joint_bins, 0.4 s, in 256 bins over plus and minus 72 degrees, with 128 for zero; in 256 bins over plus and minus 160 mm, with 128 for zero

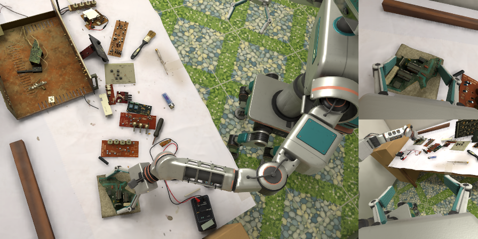R joints 62 34 -29 136 -124 90 -16, 468 -31 224, 15 85 -50, 94 -28 -18, 144. L joints 93 67 -88 64 -141 51 41, 753 770 22, 56 44 -70, 61 -79 0, 128. Torso joints 160. Camera 667 922 1171, -5 -42 -91, -95 -27 18

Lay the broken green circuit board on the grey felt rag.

128 128 128 128 128 128 128 255 128 128 128 128 128 128 128 254 128
